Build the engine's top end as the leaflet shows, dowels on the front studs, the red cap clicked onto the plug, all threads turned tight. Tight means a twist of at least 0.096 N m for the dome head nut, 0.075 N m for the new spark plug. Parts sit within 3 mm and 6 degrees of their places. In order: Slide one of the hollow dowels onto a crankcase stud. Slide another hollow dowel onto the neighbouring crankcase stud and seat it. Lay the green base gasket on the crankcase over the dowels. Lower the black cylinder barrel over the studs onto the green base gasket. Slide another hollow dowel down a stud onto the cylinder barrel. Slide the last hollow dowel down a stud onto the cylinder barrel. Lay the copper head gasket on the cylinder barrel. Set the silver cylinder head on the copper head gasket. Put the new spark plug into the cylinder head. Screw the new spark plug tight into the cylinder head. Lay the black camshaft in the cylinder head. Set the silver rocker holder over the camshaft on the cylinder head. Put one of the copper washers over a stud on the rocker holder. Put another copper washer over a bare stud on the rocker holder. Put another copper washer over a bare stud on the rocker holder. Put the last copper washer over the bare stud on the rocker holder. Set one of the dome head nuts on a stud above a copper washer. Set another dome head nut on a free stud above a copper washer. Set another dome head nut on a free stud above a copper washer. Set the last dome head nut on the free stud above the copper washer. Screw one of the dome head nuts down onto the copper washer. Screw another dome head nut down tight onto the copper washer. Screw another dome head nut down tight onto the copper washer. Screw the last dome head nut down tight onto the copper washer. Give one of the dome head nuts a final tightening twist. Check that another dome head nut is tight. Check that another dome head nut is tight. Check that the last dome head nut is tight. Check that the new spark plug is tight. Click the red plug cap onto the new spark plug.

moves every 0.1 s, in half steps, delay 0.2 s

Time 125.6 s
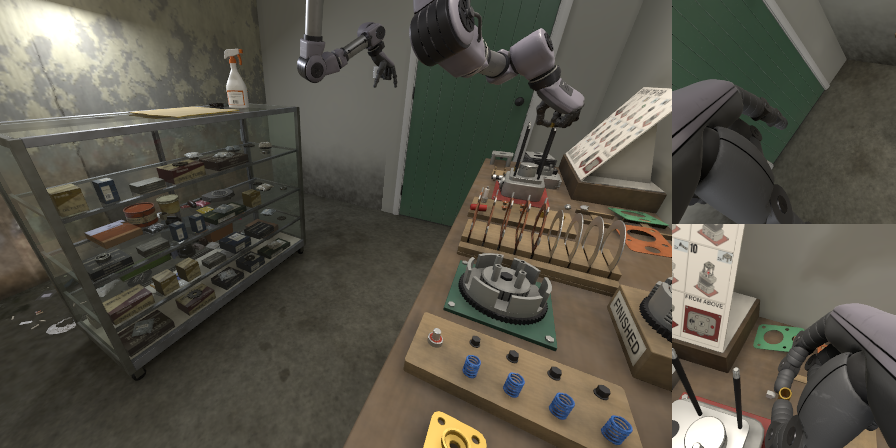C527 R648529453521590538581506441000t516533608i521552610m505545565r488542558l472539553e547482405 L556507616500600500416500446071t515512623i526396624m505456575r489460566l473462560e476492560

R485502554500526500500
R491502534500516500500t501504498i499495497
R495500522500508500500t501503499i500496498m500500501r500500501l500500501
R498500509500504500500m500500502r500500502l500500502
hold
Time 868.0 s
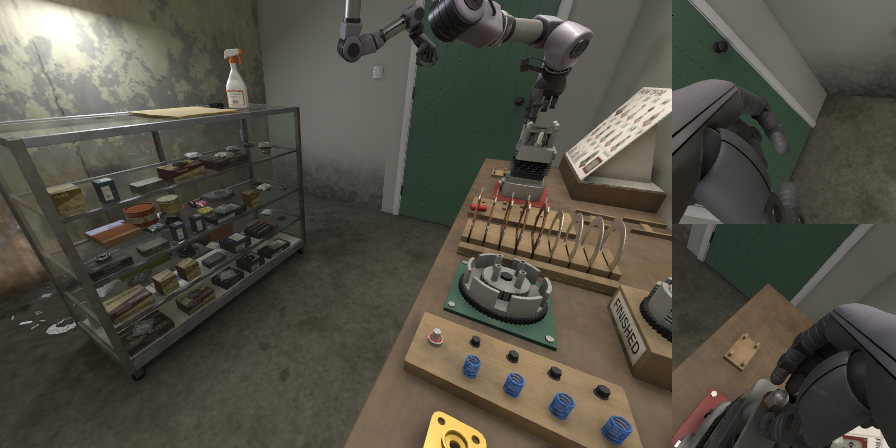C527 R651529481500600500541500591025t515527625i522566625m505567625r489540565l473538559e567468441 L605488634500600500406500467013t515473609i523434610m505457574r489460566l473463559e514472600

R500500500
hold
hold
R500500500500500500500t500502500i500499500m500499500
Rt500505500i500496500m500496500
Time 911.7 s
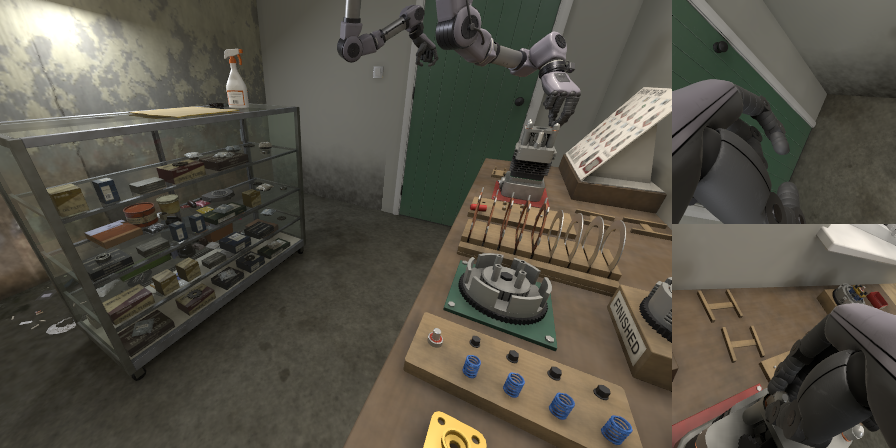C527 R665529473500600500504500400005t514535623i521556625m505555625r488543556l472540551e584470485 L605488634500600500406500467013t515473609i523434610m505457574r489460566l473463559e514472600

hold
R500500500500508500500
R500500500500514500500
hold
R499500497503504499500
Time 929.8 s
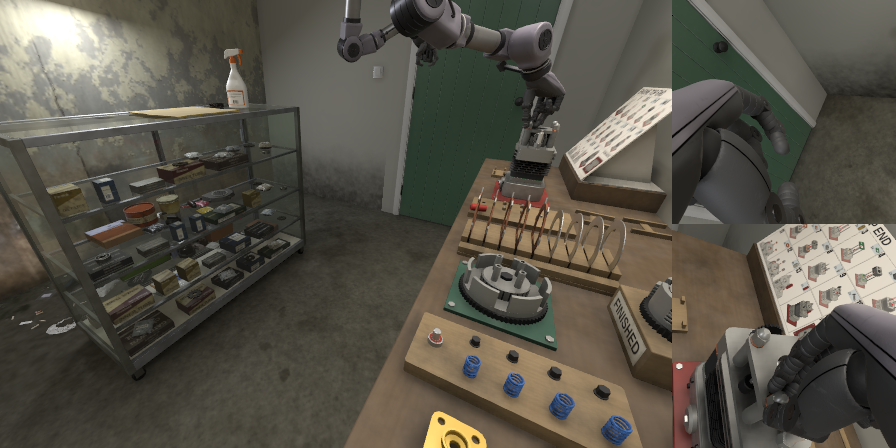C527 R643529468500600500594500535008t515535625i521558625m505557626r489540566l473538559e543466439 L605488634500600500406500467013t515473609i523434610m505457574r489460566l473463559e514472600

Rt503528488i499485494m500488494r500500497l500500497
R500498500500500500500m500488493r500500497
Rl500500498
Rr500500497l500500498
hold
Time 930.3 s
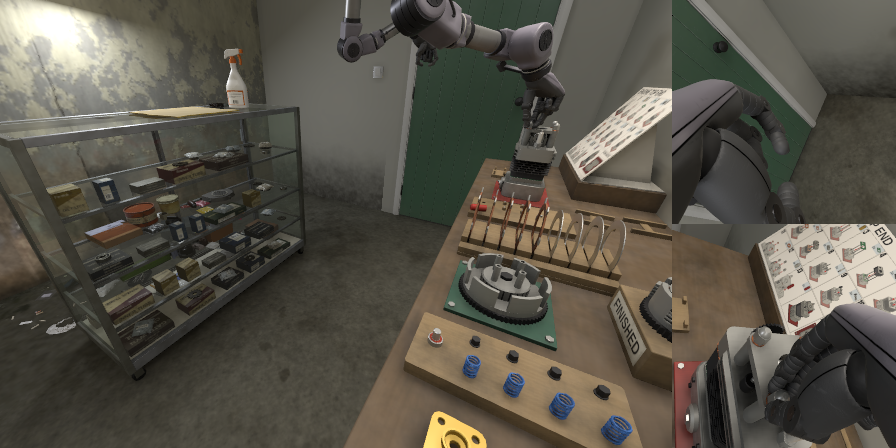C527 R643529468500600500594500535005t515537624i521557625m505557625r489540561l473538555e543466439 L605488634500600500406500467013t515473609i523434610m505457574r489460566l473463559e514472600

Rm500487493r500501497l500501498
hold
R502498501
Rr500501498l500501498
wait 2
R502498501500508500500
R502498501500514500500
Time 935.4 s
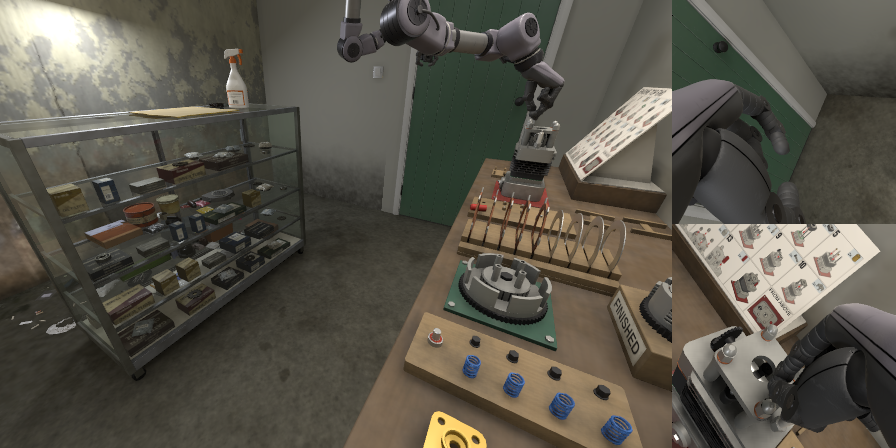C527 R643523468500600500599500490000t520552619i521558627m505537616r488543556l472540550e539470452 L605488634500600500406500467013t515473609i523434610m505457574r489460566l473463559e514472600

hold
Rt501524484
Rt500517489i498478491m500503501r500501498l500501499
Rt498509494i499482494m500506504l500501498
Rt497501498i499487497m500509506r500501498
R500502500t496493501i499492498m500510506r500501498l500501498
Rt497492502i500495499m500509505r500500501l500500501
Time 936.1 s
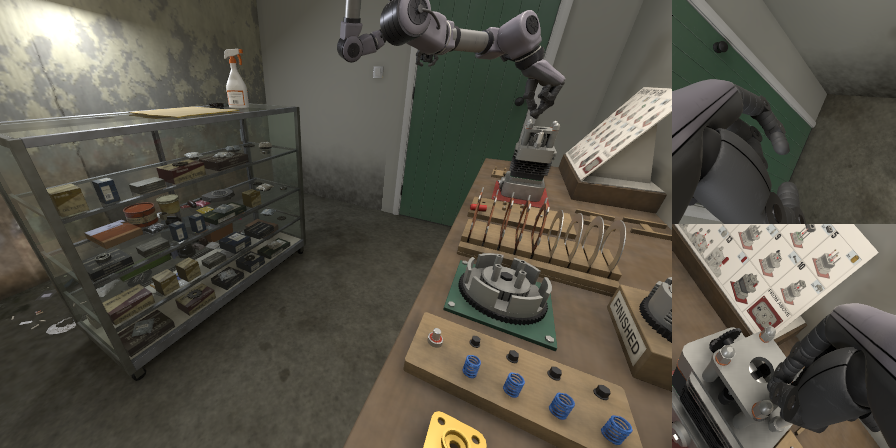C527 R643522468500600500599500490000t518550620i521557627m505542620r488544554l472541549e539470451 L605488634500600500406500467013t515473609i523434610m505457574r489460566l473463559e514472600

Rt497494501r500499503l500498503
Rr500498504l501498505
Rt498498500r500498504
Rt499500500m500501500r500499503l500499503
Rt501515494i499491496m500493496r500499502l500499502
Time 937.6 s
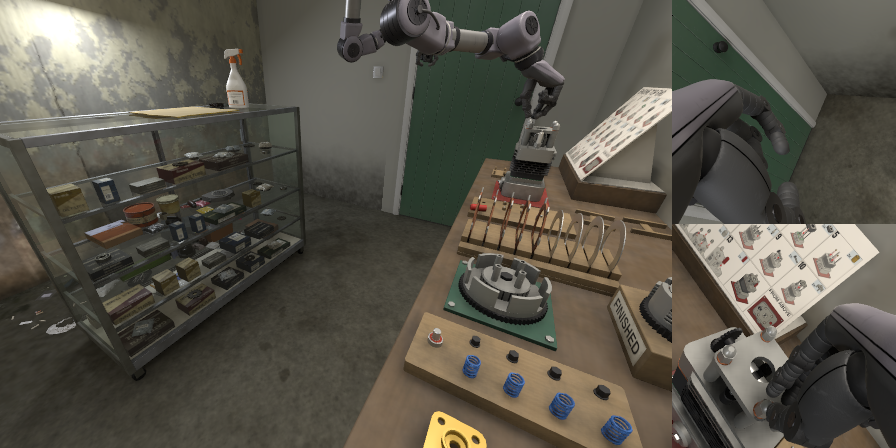C527 R643523468500600500599500490011t514533623i521559626m505558625r489540566l473538560e539470452 L605488634500600500406500467013t515473609i523434610m505457574r489460566l473463559e514472600

hold
Ri500500499
Rt500500501i500499499
Rt500501501
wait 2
R501500498
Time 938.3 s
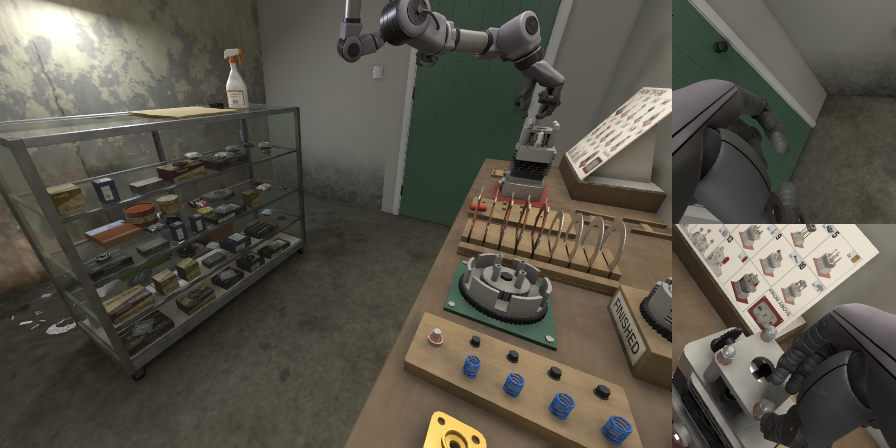C527 R643523468500600500599500490024t515527624i522566625m505566625r489540566l473538560e539470452 L605488634500600500406500467013t515473609i523434610m505457574r489460566l473463559e514472600

R506494496
R515486492500502500500
R530476483500506500500
R540472475500508500500
R547492471500508500500
R547514471500508500500
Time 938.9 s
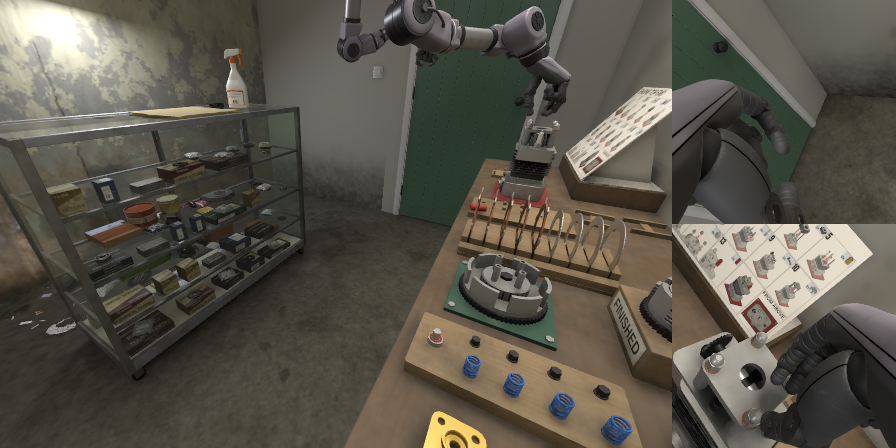C527 R646520466500600500599500488024t515527624i522566625m505566625r489540566l473538560e543470449 L605488634500600500406500467013t515473609i523434610m505457574r489460566l473463559e514472600

R536520479500506500500
R521514488
R509510495
hold
R499500502500502500500
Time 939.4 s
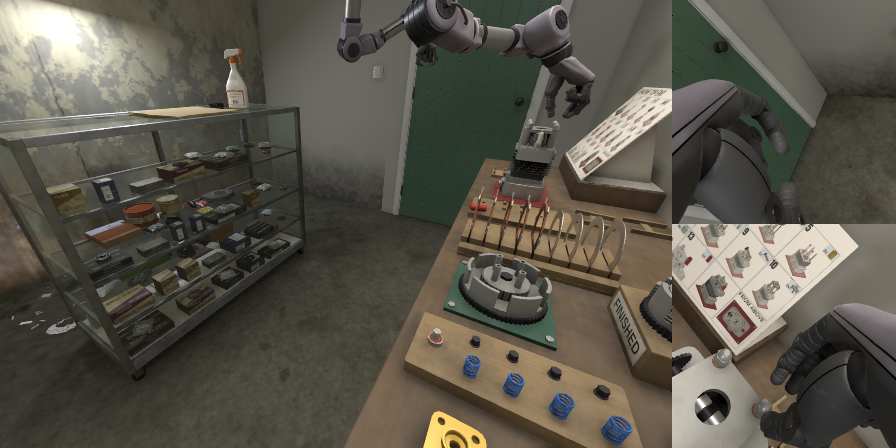C527 R656521460500600500598500482024t515527624i522566625m505567625r489540566l473538560e553470445 L605488634500600500406500467013t515473609i523434610m505457574r489460566l473463559e514472600

hold
hold
R500506500500498500500
R500514500500496500500
R500522500498496499500
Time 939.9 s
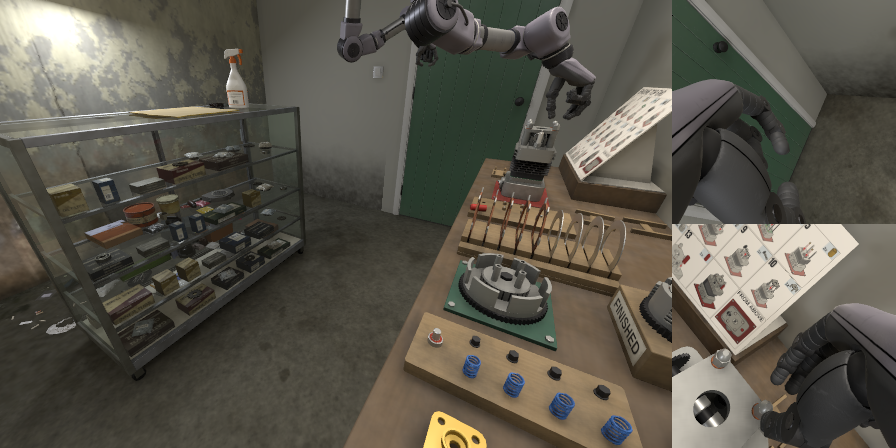C527 R657522460500600500598500482024t515527624i522566625m505567625r489540566l473538560e553470445 L605488634500600500406500467013t515473609i523434610m505457574r489460566l473463559e514472600

R500524500498496499500
R500522500
R501516498
R500512500
R500510500
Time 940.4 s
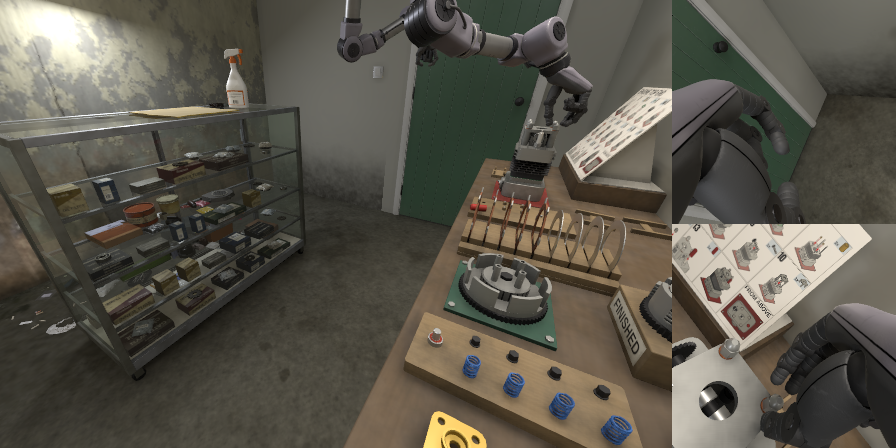C527 R657527460500600499599500485024t515527624i522566625m505567625r489540566l473538560e553470447 L605488634500600500406500467013t515473609i523434610m505457574r489460566l473463559e514472600

hold
hold
hold
Rt500504500i500496500m500497500
Rt500505500i500495500m500496500
Rt500505500i499495500m500496500
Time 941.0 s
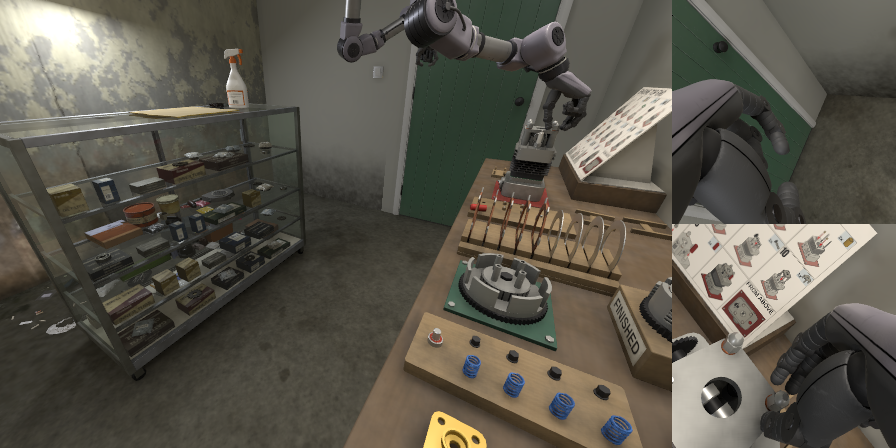C527 R657529460500600499599500485024t515527624i522566625m505567625r489540566l473538560e553470448 L605488634500600500406500467013t515473609i523434610m505457574r489460566l473463559e514472600

Rt500505500i499494500m500496500
Rt500505500i499495500m500496500
Rt501500500i499494500m500496500
Rt500499499i500499499m500495500
Ri500499499m500495500
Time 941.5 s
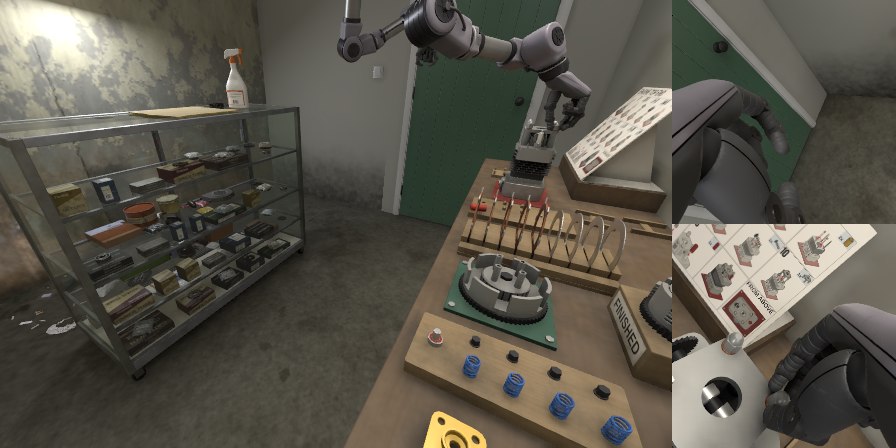C527 R657529460500600499599500485011t515534625i521558626m505560625r489540566l473538560e553470448 L605488634500600500406500467013t515473609i523434610m505457574r489460566l473463559e514472600

Rt500503499i500497499m500500499
Rt501517495i499490497m500495496r500500498l500500498
Rt503527490i499485495m500490494r500500497
Rt503529488i499484494m500487494r500500497l500500497
Rt504527489r500500497
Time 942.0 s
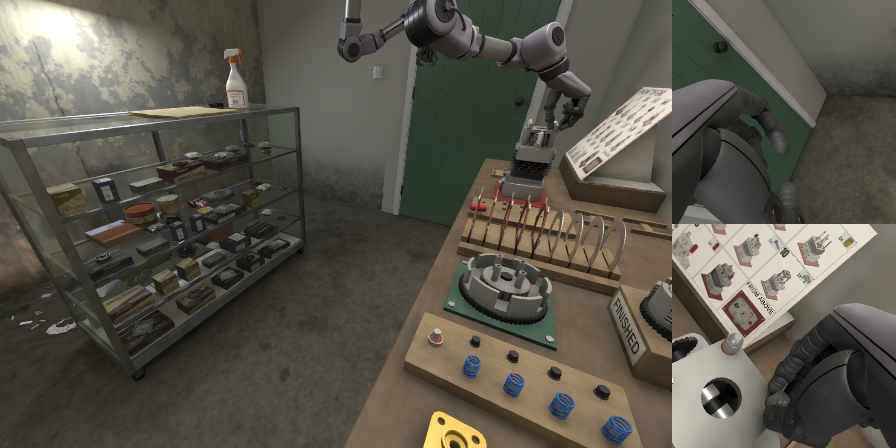C527 R657529460500600499599500485008t515534624i521557625m505558625r489540566l473538559e553470448 L605488634500600500406500467013t515473609i523434610m505457574r489460566l473463559e514472600

Rr500500497l500500498
Rr500500497l500500498
Rt504527488r500500497l500500498
hold
R500500500500504500500m500489494r500501497l500501498
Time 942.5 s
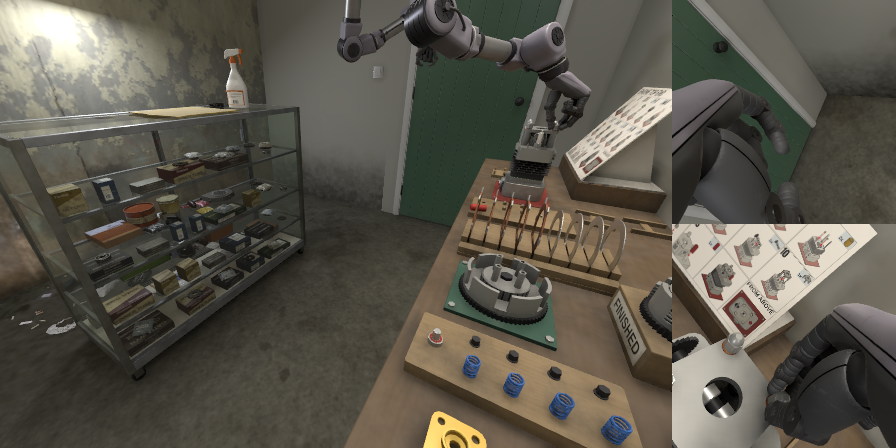C527 R657529460500600500599500485005t515536624i521555625m505557624r489540561l473538556e553470448 L605488634500600500406500467013t515473609i523434610m505457574r489460566l473463559e514472600

R500500500500510500500
R501500498500516500500i499484493l500501498
R501500498500520500500m500488494r500501499l500501498
R501500498500518500500
R501500498500518500500t506530486i499483492m500486493r500501499
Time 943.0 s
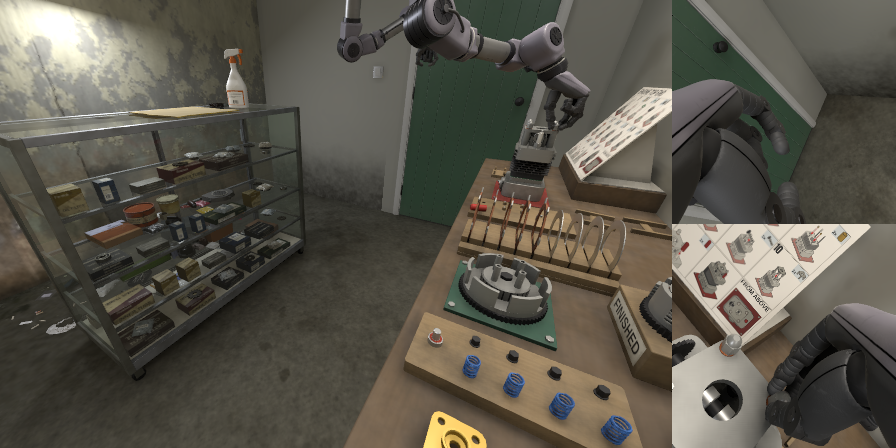C527 R657529460500600500598500478005t514536624i521555625m505557625r488541557l473539553e553471449 L605488634500600500406500467013t515473609i523434610m505457574r489460566l473463559e514472600

R501500498500516500500t506529487i499484493m500487494r500501499l500501499
Rt507532484i499483492m500485492
Rt508535481i498481491m500483491
Rt509537480i498480490
hold
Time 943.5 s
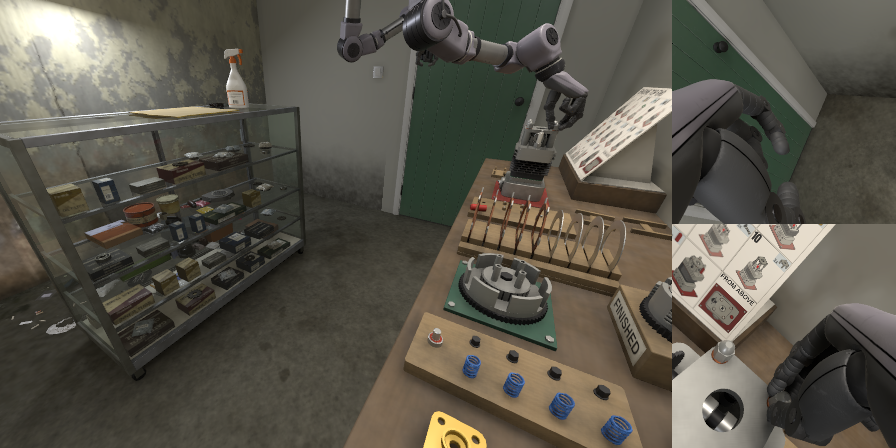C527 R657529460501600500593500465005t513536624i521554625m505557625r488543556l472541551e554472453 L605488634500600500406500467013t515473609i523434610m505457574r489460566l473463559e514472600

R501500498500502500500
R501500498500508500500
R501500498500514500500
R501500498499514502500
R501500498499510502500
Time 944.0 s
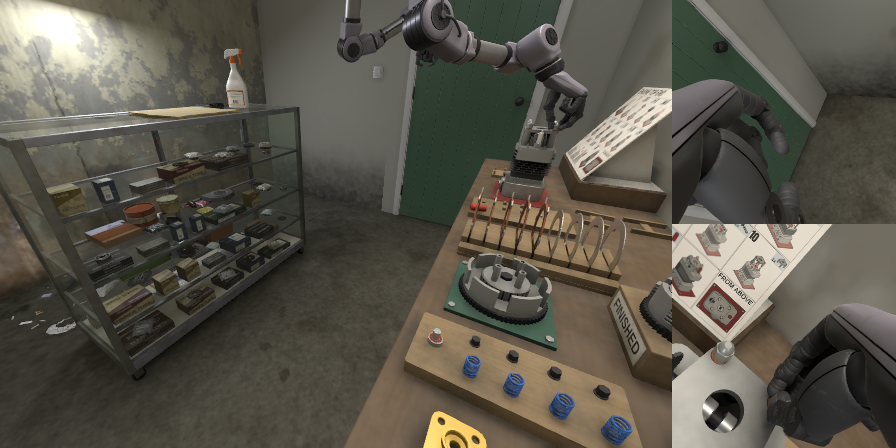C527 R657529460501600500592499462005t513536624i521554625m505557625r488543556l472541551e554472454 L605488634500600500406500467013t515473609i523434610m505457574r489460566l473463559e514472600

hold
R499500497500502500500
hold
hold
R499500497502506501500t510537480
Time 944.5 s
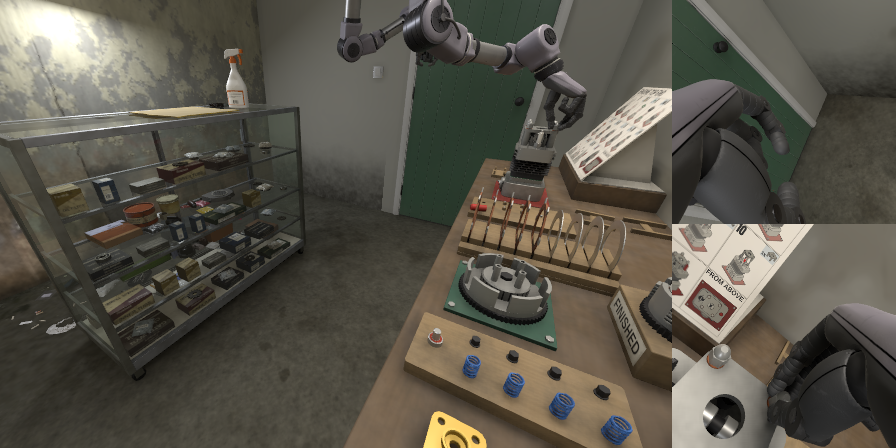C527 R657529460501600500589499455005t513536624i521554625m505558625r488543556l472541551e554473456 L605488634500600500406500467013t515473609i523434610m505457574r489460566l473463559e514472600

R501500498502512501500
R501500498500514500500
R499500497500512500500
R499500497500508500500
hold
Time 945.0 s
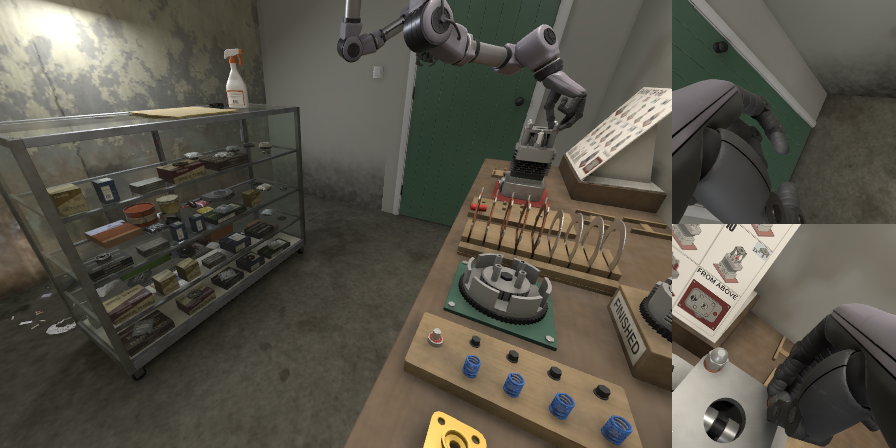C527 R657529460501600500586499449005t513536624i521554625m505558625r488543556l472541551e555473457 L605488634500600500406500467013t515473609i523434610m505457574r489460566l473463559e514472600

hold
R499500497499506502500t511537479
R499500497499512502500
R499500497500514500500
R500500496502514501500
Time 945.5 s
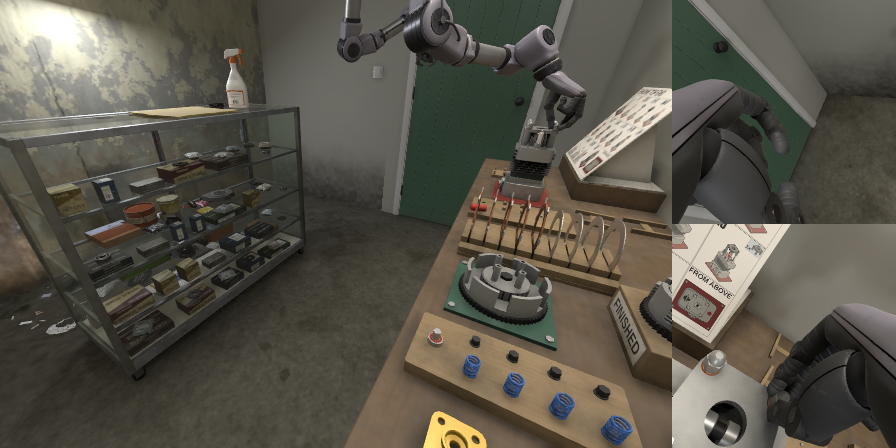C527 R657529460501600500583499445005t513536624i521554625m505558625r488543556l472541551e556473459 L605488634500600500406500467013t515473609i523434610m505457574r489460566l473463559e514472600

hold
R499500497499504502500
hold
hold
R500500496500506500500t513537480m500482490
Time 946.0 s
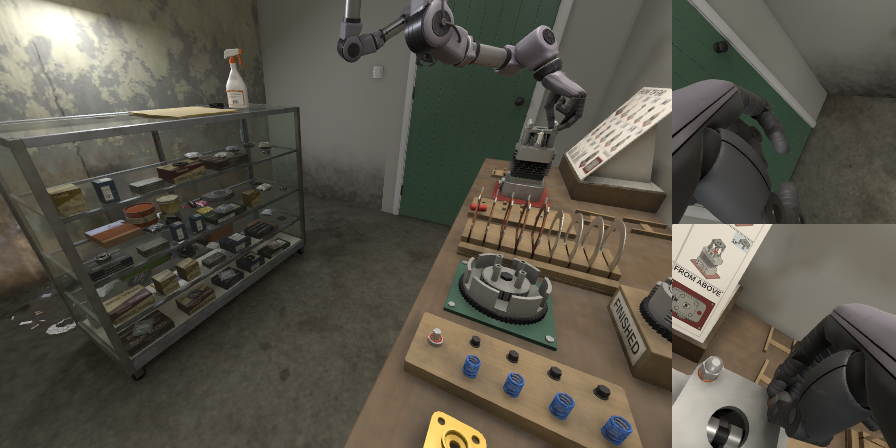C527 R657529460501600500578500438005t512536623i521554625m505558625r488543556l472541551e557474461 L605488634500600500406500467013t515473609i523434610m505457574r489460566l473463559e514472600

R500500496500510500500
hold
hold
R499500497500506500500
R499500497500510500500
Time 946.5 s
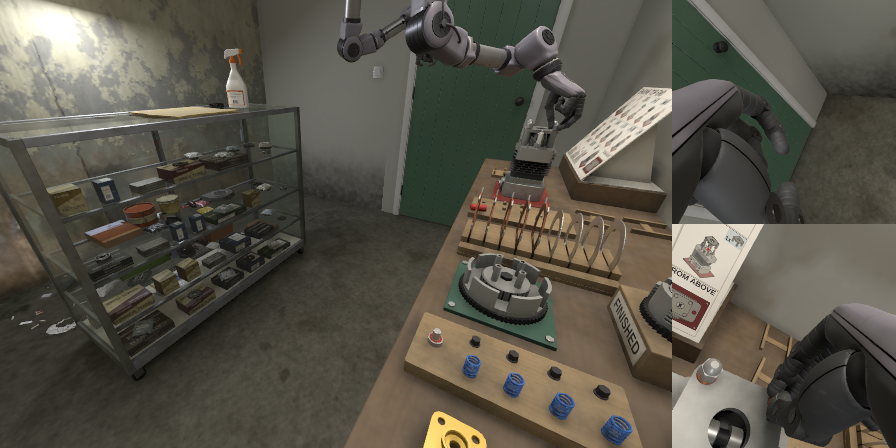C527 R657529460501600500576499435004t514536624i521554625m505557625r488543556l472541551e557474462 L605488634500600500406500467013t515473609i523434610m505457574r489460566l473463559e514472600

R499500497499508502500
hold
Rt497526485i498482492m500482490
Ri498479491
R494502504502500501500i498478490
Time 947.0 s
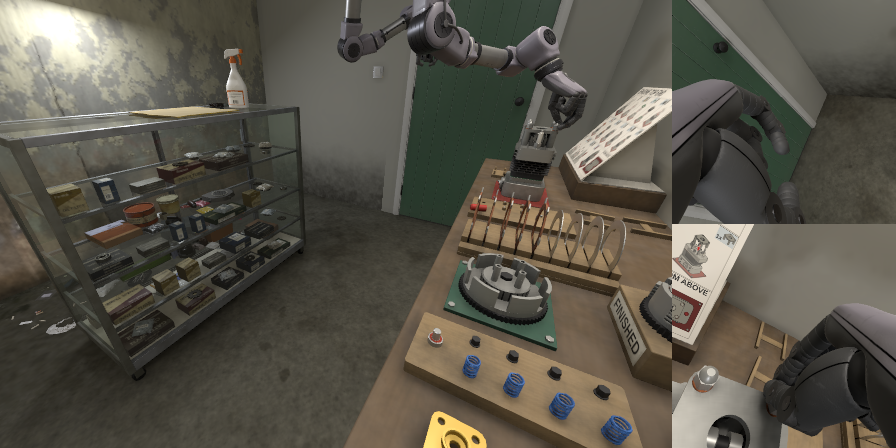C527 R658529459500600499573499431000t525550619i521554625m505553623r488543556l472541551e559474462 L606488633500600500406500467013t515473609i523434610m505457574r489460566l473463559e514472599

R494496504
R494488504
R494478504
R495476506
R497478505t498523486i498474489m500494497
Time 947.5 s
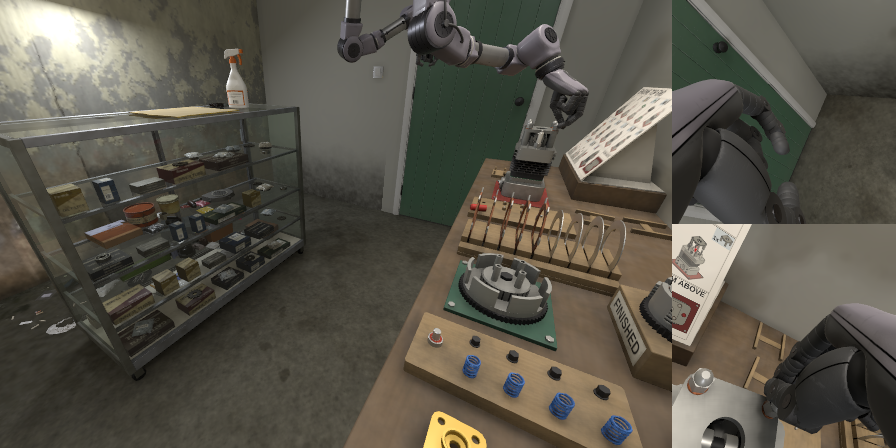C527 R657527459500600499572499431000t524551619i521557626m505550622r488543556l472541551e558474462 L606488633500600500406500467013t515473609i523434610m505457574r489460566l473463559e514472600

R500482500m500499501
R501490498t499523486i498473488
Rt500524485m500499500
Rt500525485m500498500
hold
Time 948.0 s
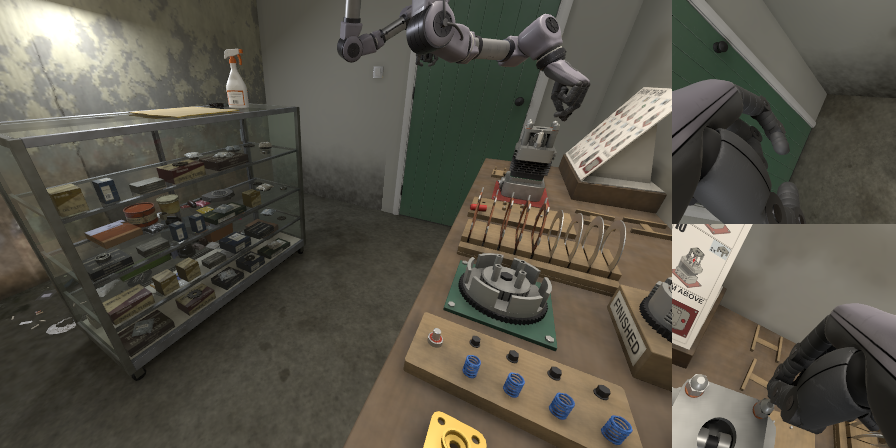C527 R657523460500600500572500431000t521551620i521557627m505539617r488543556l472541551e558474461 L605488634500600500406500467013t515473609i523434610m505457574r489460566l473463559e514472600

Rt500523485i498474488r500501500
Rt499516490i498478491m500503502r500501498l500501498
Rt498508495i499483494m500507504
Rt496500499i499488497m500509506r500501498
Rt496492501i499493499m500511506r500501498l500501499
R502500501t496493501i500495499r500500501l500499501
Rt497495500r500499504l500498503
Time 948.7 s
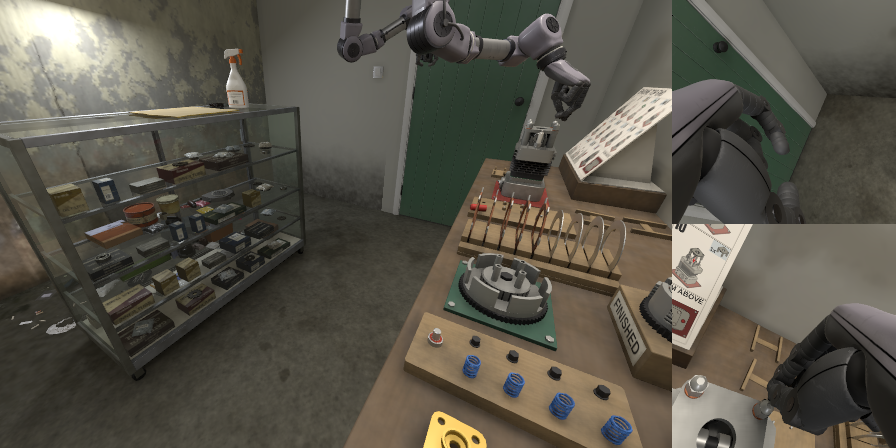C527 R657523459500600500573500431000t519548620i521557627m505544620r488544554l472541549e558474461 L605488634500600500406500467013t515473609i523434610m505457574r489460566l473463559e514472600

Rr500498505l501498504
Rt500503499i500497499m500499500r500498505l500498504
Rt500505498i500496499m500498499l500499503
Rt500498500i500506501m500504500r500499504l500499503
Rt500488502i501513501m500512501r500499505l500499504
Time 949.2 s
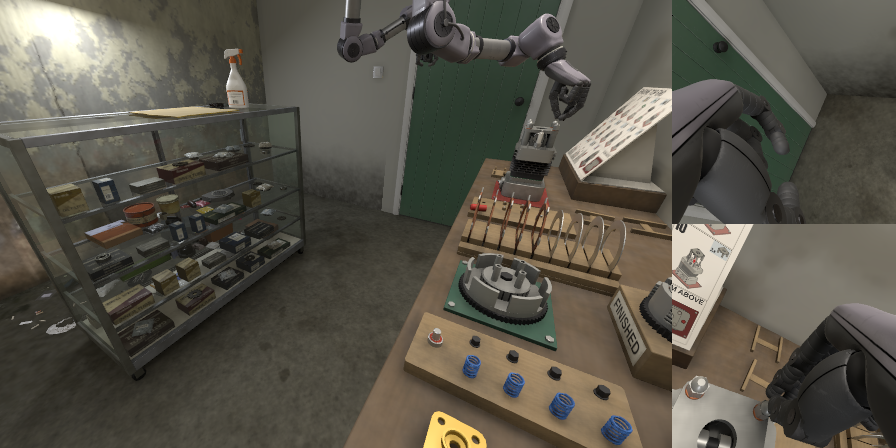C527 R657523460500600500573500431000t515541621i521552626m505551624r488542558l472539553e558474461 L605488634500600500406500467013t515473609i523434610m505457574r489460566l473463559e514472600

Rt500484502i501516501m500515501r500499506l500499505
Ri501513500
Ri501506499
Rt500498501
Rt500500501
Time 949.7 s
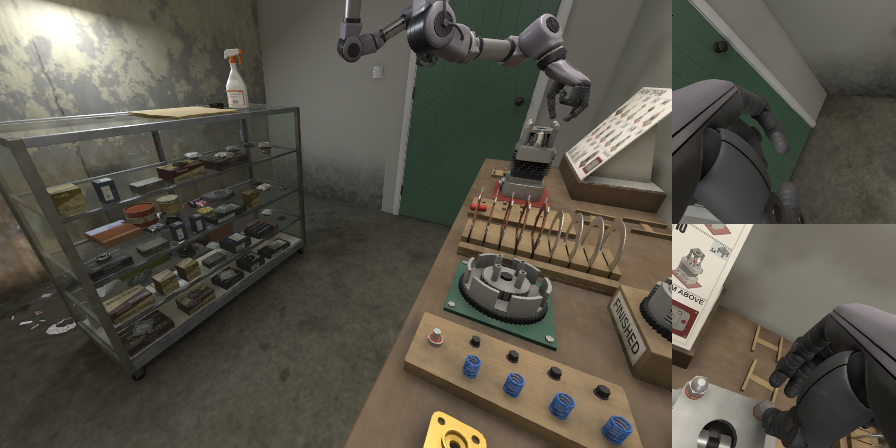C527 R657523460500600500573500431022t515528623i522566627m505564625r489540566l473538559e558474461 L605488634500600500406500467013t515473609i523434610m505457574r489460566l473463559e514472600

hold
Ri500499499
Rt500501501
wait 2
R499498502500498500500
R497496505500494500500
R496494509500486500500
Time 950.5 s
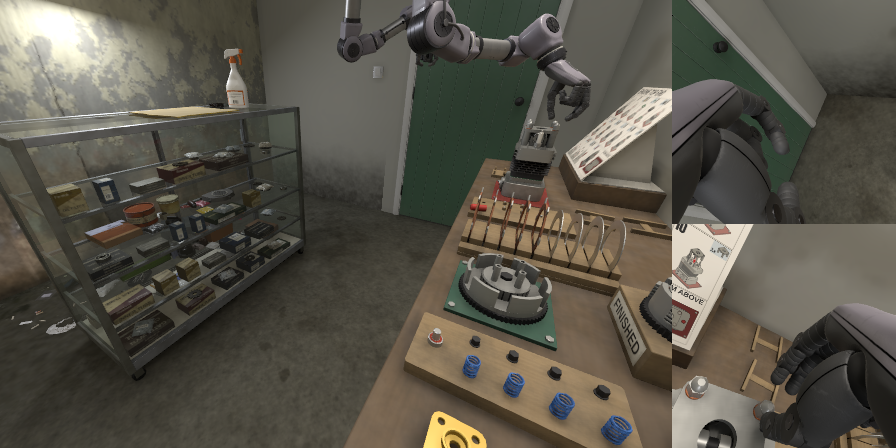C527 R657523460500600500573500431024t515527625i522566625m505566625r489540566l473538559e558474461 L605488634500600500406500467013t515473609i523434610m505457574r489460566l473463559e514472600

R496490514500478500500
R495486520500470500500
R493484525500462500500
R491482529500454500500
R491482533500450500500
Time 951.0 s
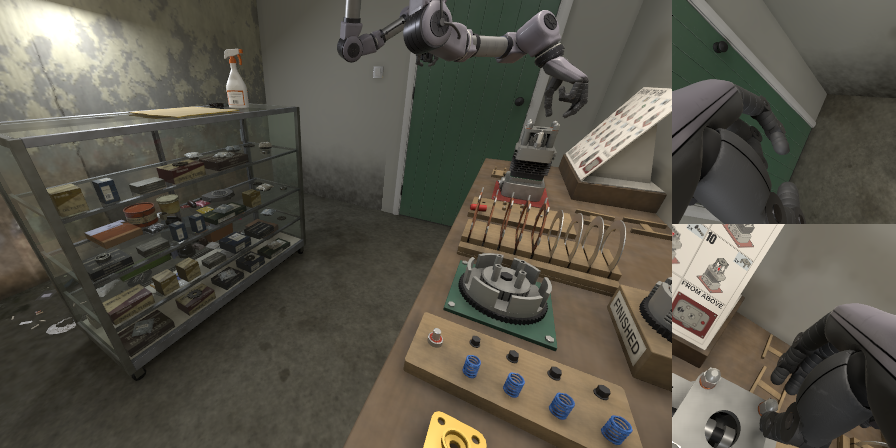C527 R656520464500600500585500447024t515527625i522567625m505566625r489540566l473538559e554474460 L605488634500600500406500467013t515473609i523434610m505457574r489460566l473463559e514472600

R489488537502444501500
R489496537502442501500
R490506535500442500500
R490514535500444500500
R490516531502452501500
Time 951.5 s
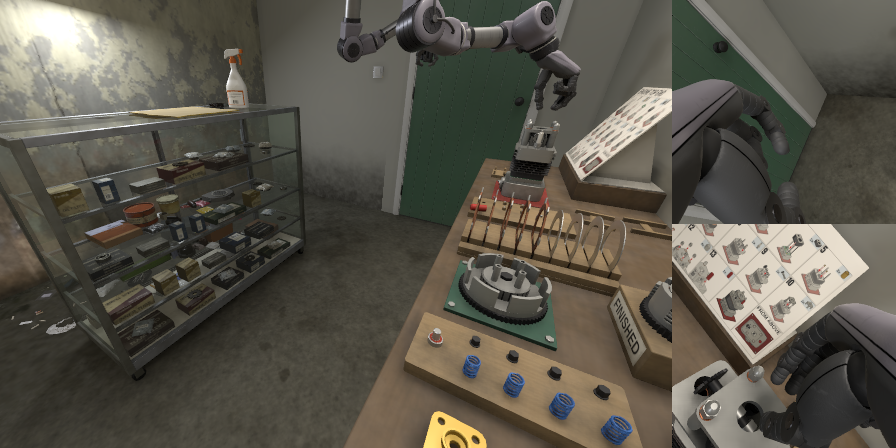C527 R653517473500600499600500495024t515527625i522567625m505566625r489540566l473538559e549473456 L605488634500600500406500467013t515473609i523434610m505457574r489460566l473463559e514472600

R492516527502458501500
R494512522503468499500
R497510516503476499500
R498506510500484500500
R499504506500490500500
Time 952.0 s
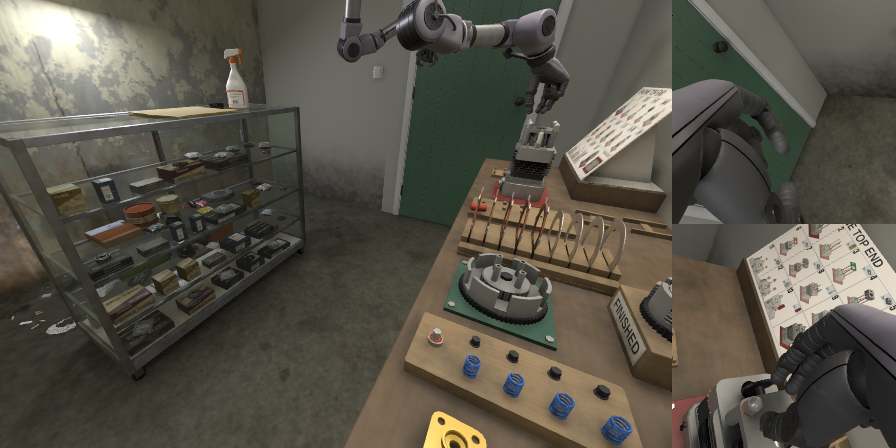C527 R651521480500600500595500532024t515527625i522567625m505566625r489540566l473538559e550472454 L605488634500600500406500467013t515473609i523434610m505457574r489460566l473463559e514472599

R498502504
R498500499500498500500
R500500500
hold
hold
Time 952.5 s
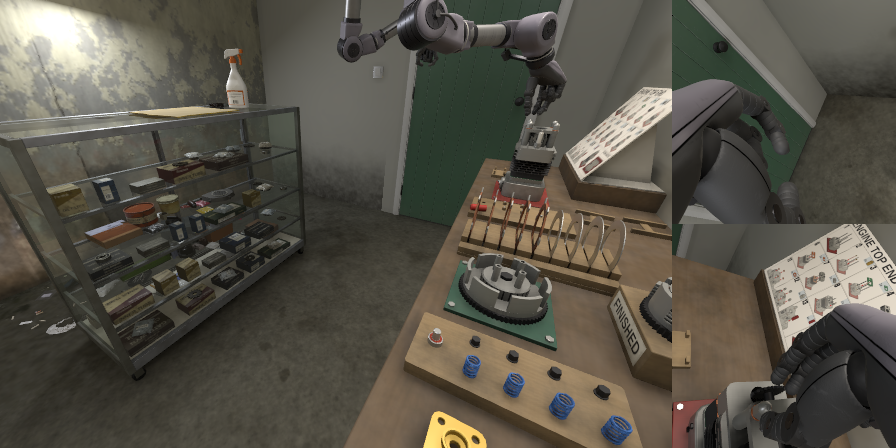C527 R651522482501600500592500540024t515527625i522567625m505566625r489540566l473538559e550472453 L605488634500600500406500467013t515473609i523434610m505457574r489460566l473463559e514472600

R500508500
R500514500499498502500
R500520500
R500524500500498500500
R498522499
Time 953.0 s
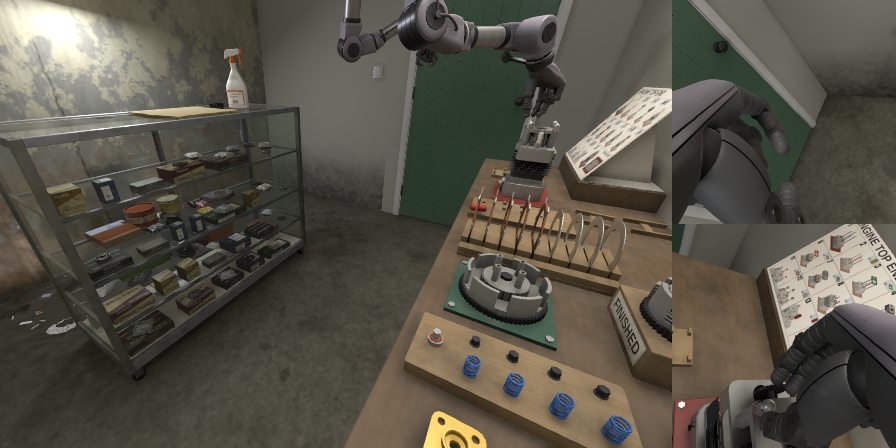C527 R651524482500600500591500541024t515527625i522567625m505566625r489540566l473538559e551472453 L605488634500600500406500467013t515473609i523434610m505457574r489460566l473463559e514472600

R500518500
R500514500
R500510500
hold
R500502500
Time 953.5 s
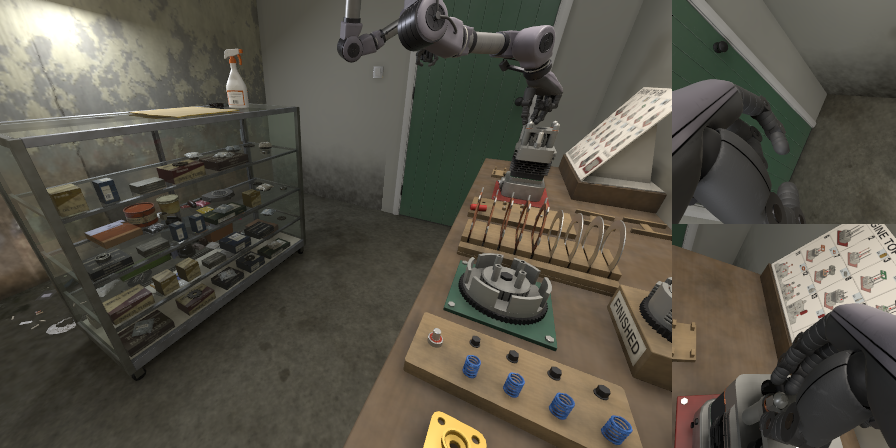C527 R651529482500600500591500541024t515527625i522567625m505566625r489540566l473538559e551472454 L605488634500600500406500467013t515473609i523434610m505457574r489460566l473463559e514472600

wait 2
Rt500502500i500498500m500499500
Rt500506500i500495500m500496500
hold
Rt500506500i500495500m500496500
Rt500505500i500495500m500496500
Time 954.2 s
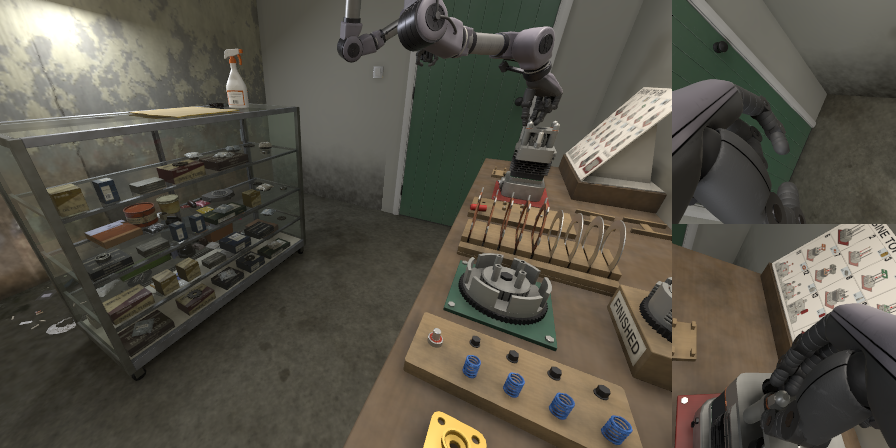C527 R651529482500600500591500541018t515530625i522563625m505564625r489540566l473538559e551472455 L605488634500600500406500467013t515473609i523434610m505457574r489460566l473463559e514472600

Rt500505500i500495500m500496500
Rt500500499i500495500m500496500
Ri500499500m500495500
Rt501517494i499493497m500494497r500500499l500500499
Rt504532487i499486494m500489494r500500497l500500497
